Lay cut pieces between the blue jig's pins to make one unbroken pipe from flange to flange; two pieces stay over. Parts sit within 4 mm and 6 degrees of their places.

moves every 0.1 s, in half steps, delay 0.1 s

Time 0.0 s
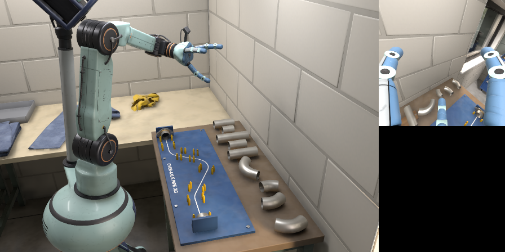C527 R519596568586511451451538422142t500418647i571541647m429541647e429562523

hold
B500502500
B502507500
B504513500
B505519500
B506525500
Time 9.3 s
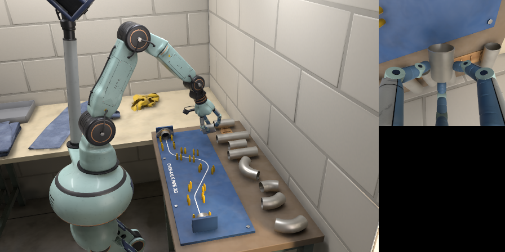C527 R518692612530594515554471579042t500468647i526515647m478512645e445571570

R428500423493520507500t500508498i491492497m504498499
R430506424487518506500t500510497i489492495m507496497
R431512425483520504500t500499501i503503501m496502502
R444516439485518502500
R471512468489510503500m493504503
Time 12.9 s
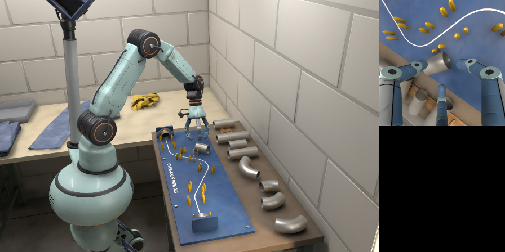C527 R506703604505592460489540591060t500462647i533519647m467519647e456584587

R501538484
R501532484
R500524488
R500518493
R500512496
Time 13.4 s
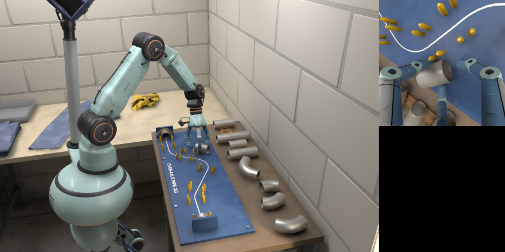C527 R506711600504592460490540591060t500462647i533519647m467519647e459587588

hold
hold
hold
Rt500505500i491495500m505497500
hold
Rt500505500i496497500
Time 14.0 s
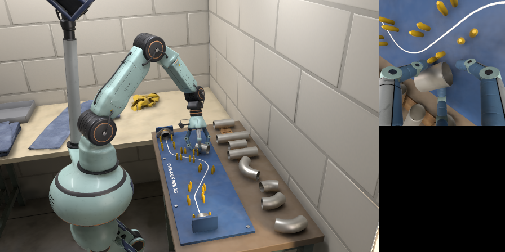C527 R506712600504592460490540591052t500465647i528516647m470517647e459588588

Rt500501500i499499500m501499500
Rt500505498i495497498m506496498
Rt500510497i489494496m512492496
Rt500513496i485492494m516490494
Ri489494495
R500492500t500514496i492496497m513487494
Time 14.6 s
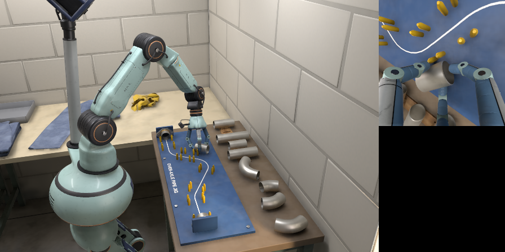C527 R506712600504592460490540591038t500468646i515509643m475519646e459587588

R500476500i497498499m511485495
R498460499506500499500m509484495
R497446498513498494500m509483494
R491446492526494488500
R479458485541492483500
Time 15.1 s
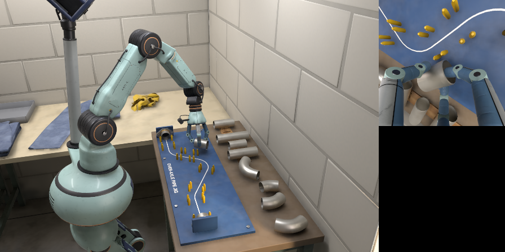C527 R505703600508594467490534594034t500469646i511506641m476520646e452578580

R465466476549490481500t500512496m509482494
R450472467549488481500
R440482463528488489500
R439498465498490499500
R452514475481494505500
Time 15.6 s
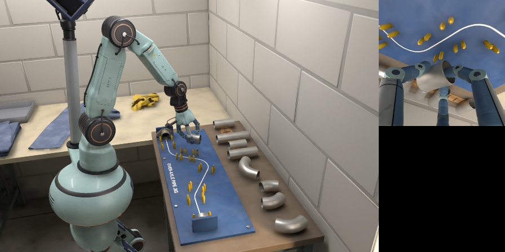C527 R494696592522597502483502598034t500468646i511506641m475518646e433565563

R472522485483496504500
R488520493492498502500
R495510497m509482494
hold
hold
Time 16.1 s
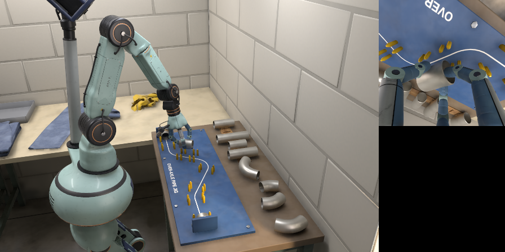C527 R488700589521598493480511597034t500468646i511506641m475518646e435566565

hold
R504502500501506503500
R507506500501510506500
R507514500
R503524499m509482494
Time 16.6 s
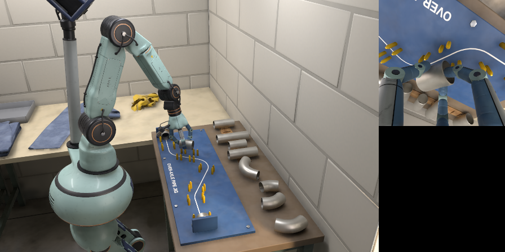C527 R489701589518598493484510598034t500468646i511506641m474518646e437567566

R500530500
R500532500
R500528500
R498524499
R498520499
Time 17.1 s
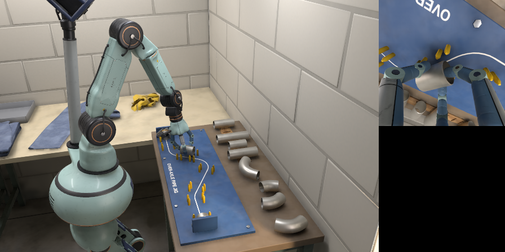C527 R489708589518598493484510598035t500468646i511506641m473517647e442570569

R500514500
R500510500
R500506500
hold
hold
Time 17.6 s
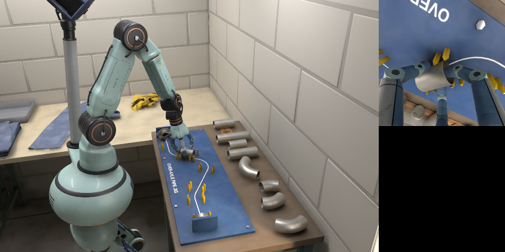C527 R489712589518598493484510598035t500468646i511506641m472517647e445572571

R500502500t500507498m506493497
Rt500501500m501500500
Rt500498500i502501500m498501500
Rt500496500i504502501m496501500
Rt500493500i514508503m493502500
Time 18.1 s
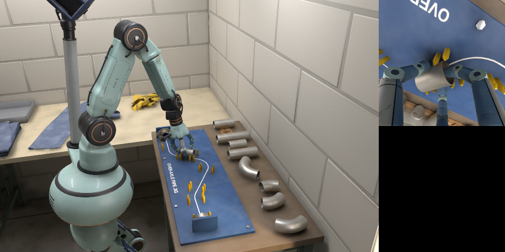C527 R489712589518598493484510598040t500465647i512507641m471518647e445572571

Rt500492500i517510505m493502500
Rt500497500i516509504m498501500
Rt500501500i511506503
R499492502i506504501
R496476502i504502501
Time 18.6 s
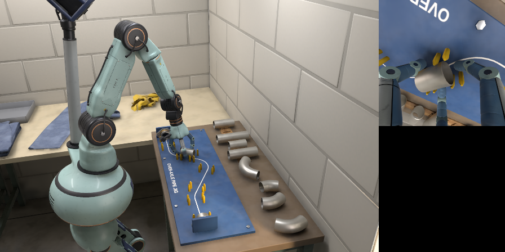C527 R489712589518598493484510598060t500461647i530517646m466520647e445572572

R494462501501504498500
R493452503504512498500
R500454504508526498500
R513464506514542497500
R525476506519550495500
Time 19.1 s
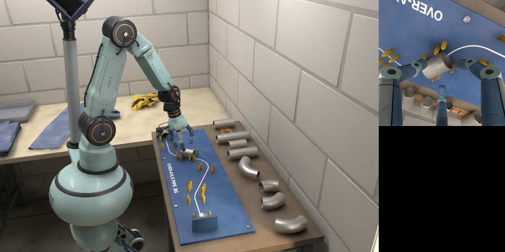C527 R489700590519598496504504600061t500462647i533518646m466520647e436566565

R528482508521554497500
R530486509521556497500
R531490507519556495500
R531492507518554497500
R531492507520554498500
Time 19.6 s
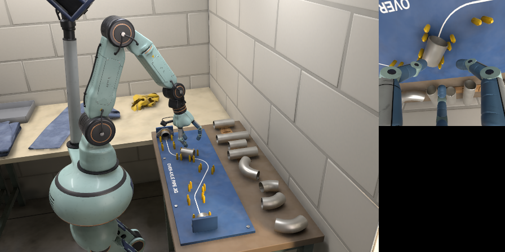C527 R497696593522597503553485584061t500462647i533518646m466520647e436566564

R532492508522556499500
R532494508519556500500
R532494508519556500500
R534496509519554500500
R534496509520554503500
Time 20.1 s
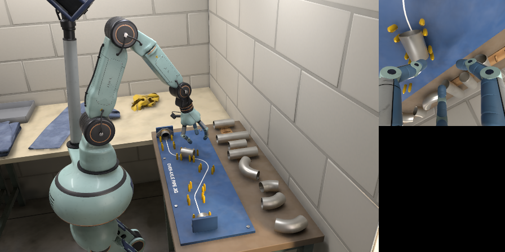C527 R506695595526596508587473542061t500462647i533518646m466520647e439567564

R534498509520556503500
R535498508518556502500
R535498508517556503500
R534498509518556504500
R534500509517556503500
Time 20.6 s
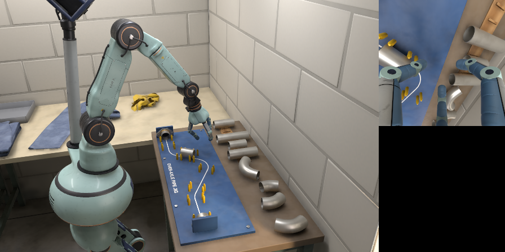C527 R516694598527596511596474487061t500462647i533518646m466520647e444570566

R534500509516556505500
R534500509516556505500
R534502509516556505500i500501500
R534502509516556505500
R534504509515556507500
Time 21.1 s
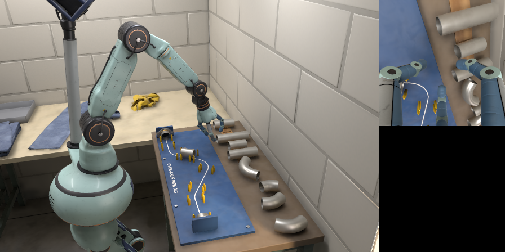C527 R525695600528596509576484436061t500462647i533519646m466520647e450573568

R536504510515556507500
R536504510515556507500
R535504508515556507500
R534508507513556506500
R534508509513556506500
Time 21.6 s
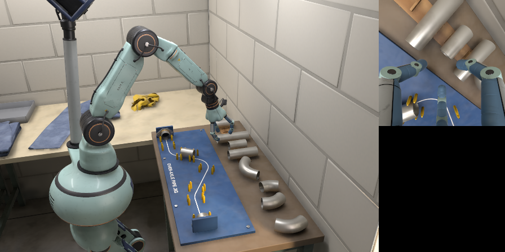C527 R535696603526596507533498405061t500462647i533519646m466520647e457578571

R534510509512558507500
R532512508512558507500
R531514507510554506500
R525516506509546505500
R518516504507536504500
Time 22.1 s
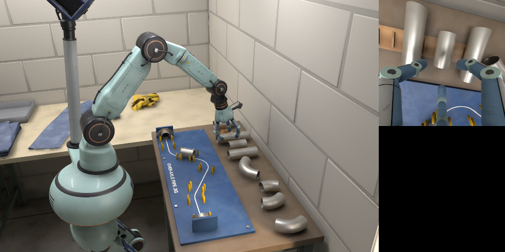C527 R543699605523597505486508401061t500462647i533519646m466520647e463584573

R510514504506524501500
R504510500504514500500
hold
R502502501500502500500
hold
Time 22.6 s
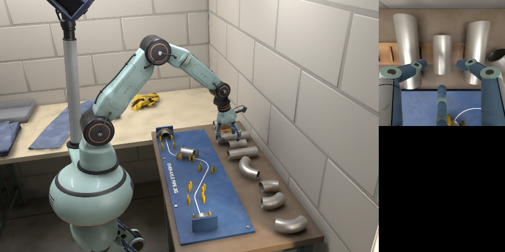C527 R545702605522597505469511406061t500462647i533519646m466520647e467587575

hold
R504512498
R508528498500498500500
R512538500
R511540502
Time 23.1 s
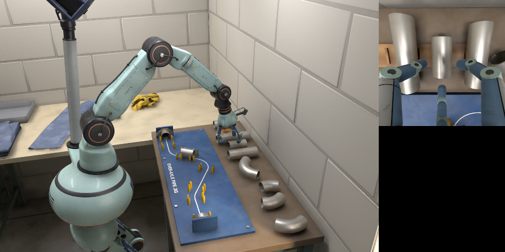C527 R546707605522598504470511405061t500462647i533519646m466520647e470590576

R506536501
R504528500
R504518500
R504510500
R502504501
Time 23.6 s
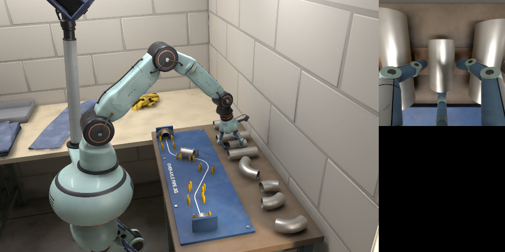C527 R548714605522598504470511405061t500462647i533519646m466520647e473595577

hold
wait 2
Rt500511500i492495500m510494500
Rt500504499i496497499m504497499
Rt500504500i497498500m503498500
Rt500501500m502499500
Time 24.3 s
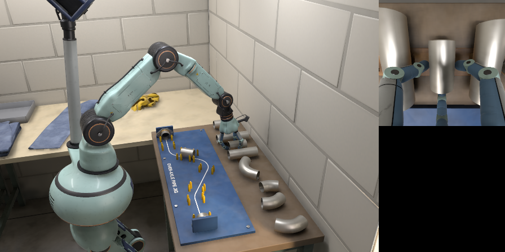C527 R548714605522597504470511405050t500467647i529517646m472516646e473595577

Rt500507499i494496499m507496499
Rt500512497i488492496m513493496
Rt500514496i484490494m515491494
Rt500512496i485489494m511494495
R500492500t500513496i486487494m507496497
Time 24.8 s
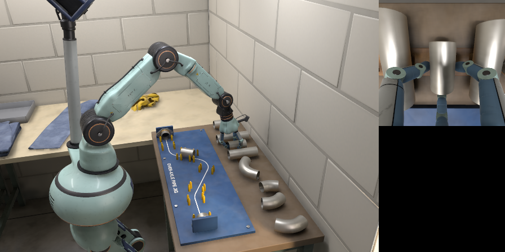C527 R548714605522597504470511405040t500470646i526518646m482511643e473595577

R500476500i488485495
R496458500500496500500m501499500
R486442500498488499500i491484495m500500501
R460438504500474496500t500511496i492484495m498501501
R426448506500456493500t500510497i494484496m497502502
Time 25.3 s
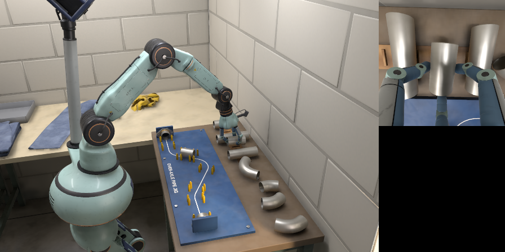C527 R545704606523597506476511403034t500470646i524520646m488507641e466586574

R403462508496446491500t500509497i495485496m496502501
R395472510494444491500m497502501
R394482512493444493500i494487496m498501501
R394486512491444495500t500511497i491486496m501500500
R392490511490446496500t500512496i489486495m503498499
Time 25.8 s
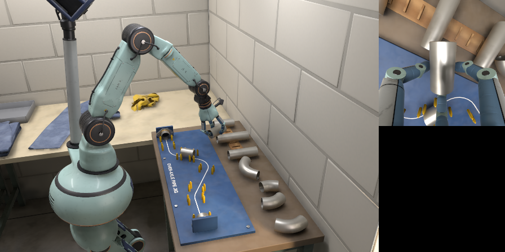C527 R519695609525596514527507404038t500469647i527518646m484509643e447572570

R392492511491446499500
R392496511492444502500i489485494
R393498514491444506500i490486495m499500500
R394502512494444510500
R397508511496442514500t500510497i492487496m498501501
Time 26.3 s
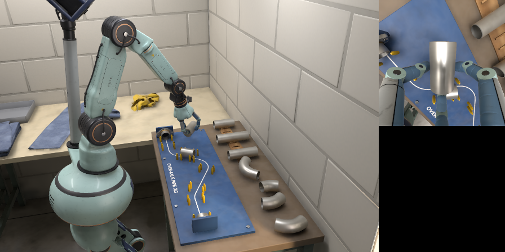C527 R489694612517597517571500430036t500470647i527518647m487507642e433565565

R408514511498444515500m498501501
R428518510500454514500
R449520506503466514500
R472520504504478509500
R487516502502488504500
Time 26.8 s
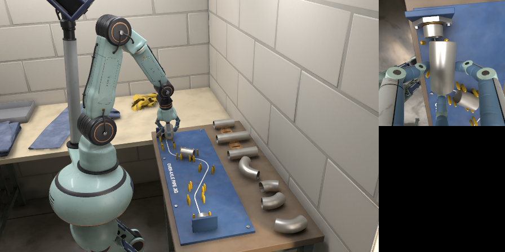C527 R469698614498598521593510466037t500469647i527517647m485508643e433566567

R497506501501494503500
R500500500
hold
hold
R498502503
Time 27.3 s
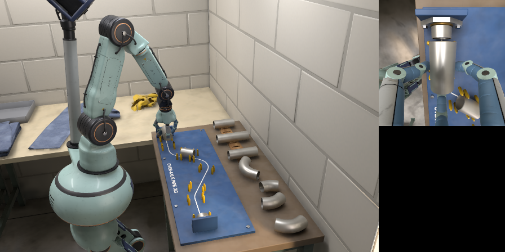C527 R468700614495598521595511470038t500469647i527517647m485508643e434566567

R496506507503498499500
R497514505
R499524502
R500530500
R499530502
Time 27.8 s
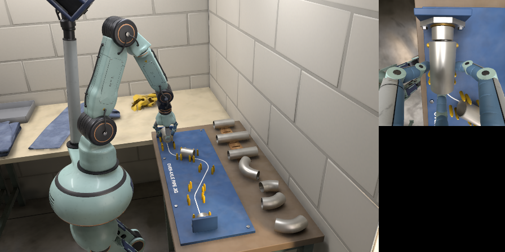C527 R467705615495597522595511471038t500469647i527517647m485509643e437568571

R501528503
R501524503498500499500i492486496m501500500
R499520502
R500514500500500500500
R500510500
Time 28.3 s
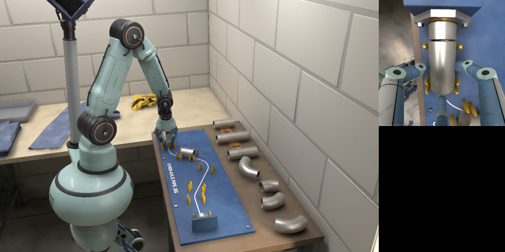C527 R467711616495598521595511471037t500469647i528517647m485509643e442571575

R500504500
R500502500i491488495m499501500
hold
Rt500509497
Rt500510497
Rt500508498i491491497m501499500
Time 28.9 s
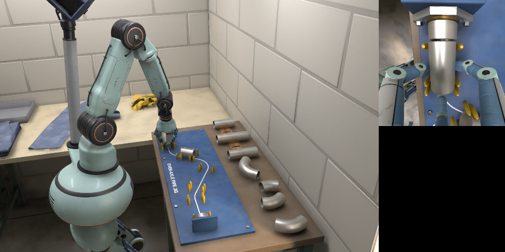C527 R467712616495597522595511471038t500469647i528517647m484509643e443572575

Rt500503499i497497499
Rt500499500i501500500m499500500
Rt500497500i503501500m497502500
Rt500495500i505502500m495503500
Rt500492500i508503500m487508503
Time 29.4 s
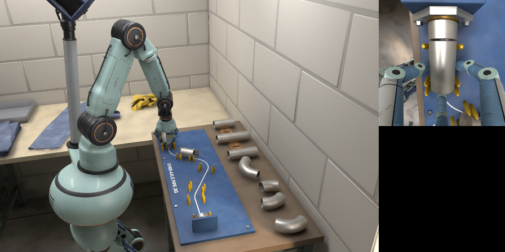C527 R467712616495598522595511471043t500466647i530519647m483510643e443572576

Rt500494500i506502500m486508503
Rt500497500i501500500m488507503
R500498500
R499486497t500501500m496502501
R501470494i499499500
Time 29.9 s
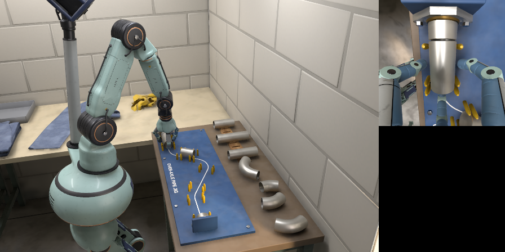C527 R467711616495598522595511471060t500461647i534520647m469518646e442571575

R509452494501504498500
R519442500500512496500
R545448518501524494500
R573460538502534489500
R588474548503536488500
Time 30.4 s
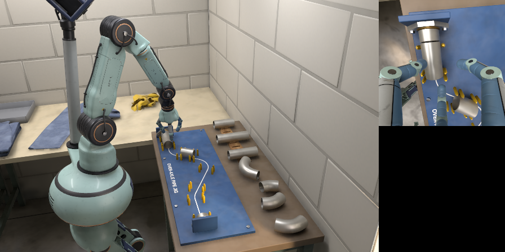C527 R477698619504597522589506455060t500462647i534519647m467519647e435567569

R589484550505536489500
R589490550505536491500
R589492553507536493500
R591496554509536496500
R591498554511534502500
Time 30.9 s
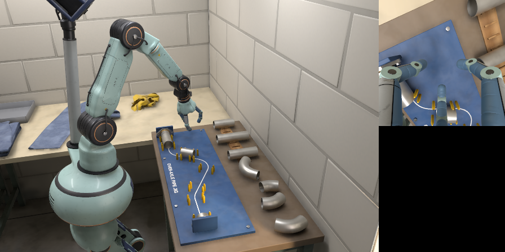C527 R500695631518596523572503431060t500462647i534519647m467519647e442571575

R592502552510532506500
R592504552511532512500
R592506552512532519500
R591510551511530523500
R584514550511528528500
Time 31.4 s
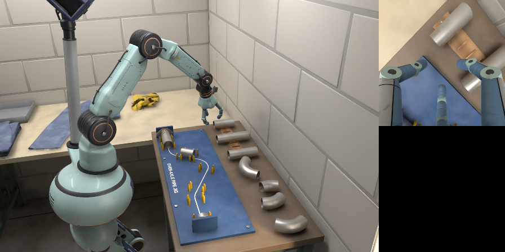C527 R527696647511596527543520412060t500462647i533519647m467519647e461588586

R576516545511524528500
R560518537510520525500
R544518527508516521500
R528518520505510515500
R513516513503508511500
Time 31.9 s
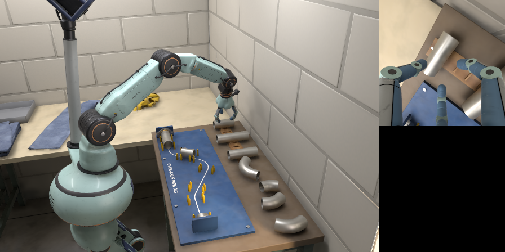C527 R541701656495594533522533408060t500462647i533519647m467519647e476608592

R506510506
hold
hold
hold
R502514504502500501500t500495500i504502500m495503500
R502528508
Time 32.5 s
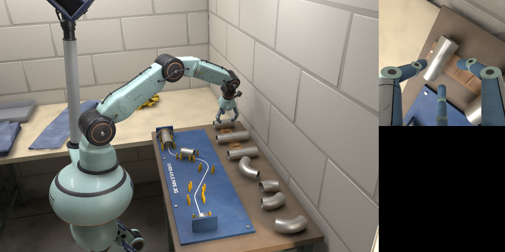C527 R541703657493594533519534408061t500462647i534519647m467519647e477612592

R502538513
R498538515
R497534512
R497526508
R499516506
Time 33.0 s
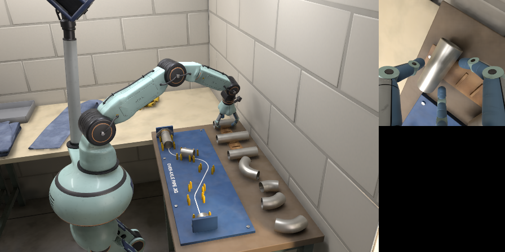C527 R541712660492594534519534408070t500457647i537521647m463521647e479618595

R500510504
R499506502
hold
hold
hold
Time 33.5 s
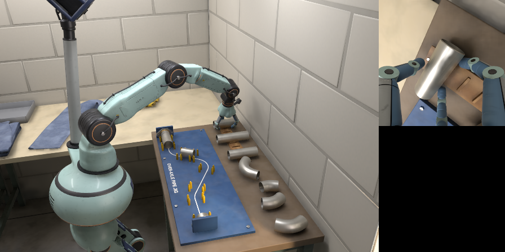C527 R541714661493594534519535408070t500457647i537521647m463521647e479619595

Rt500512500i489494500m510494500
hold
Rt500513500i489494500m510494500
Rt500499499i489493500m511493500
Rt500508498i494494498m506495498
Rt500519493i483487491m517488492
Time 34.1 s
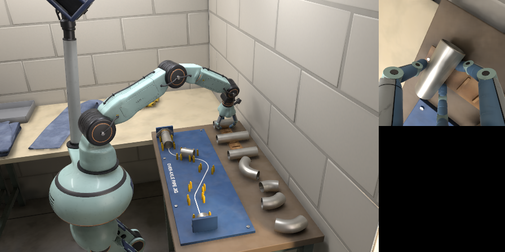C527 R541714661493594534519535408052t500460648i525517648m474517647e479619595

Rt500530489i474482484m526483485
Rt500532487i473481482m527481483
R500490500t500532487i478481485m522481486
R500476500i488482491m511482491
R498460496499498497500t500532488i490483493m510483493
